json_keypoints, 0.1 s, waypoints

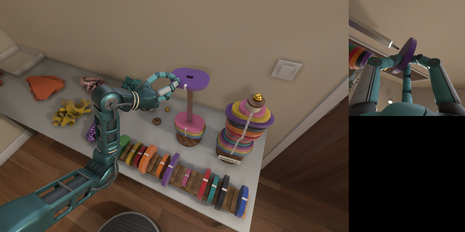R 663 -199 1273, 82 -57 0, 3 4 100, 14, tips 0 -20 151, 11 6 150, -11 6 150. Base. Camera 246 -358 1692, 53 22 -82, 30 -95 -6
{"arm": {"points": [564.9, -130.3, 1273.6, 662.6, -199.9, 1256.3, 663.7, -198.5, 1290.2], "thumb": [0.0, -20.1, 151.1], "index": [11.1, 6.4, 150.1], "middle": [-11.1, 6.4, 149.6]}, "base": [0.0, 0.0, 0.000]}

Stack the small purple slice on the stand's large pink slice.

{"arm": {"points": [590.1, -126.9, 1277.0, 684.5, -200.7, 1265.3, 684.7, -200.8, 1285.2], "thumb": [0.0, -5.4, 143.6], "index": [4.2, -6.5, 144.3], "middle": [-8.1, -2.6, 146.6]}, "base": [0.1, 0.0, 0.000]}
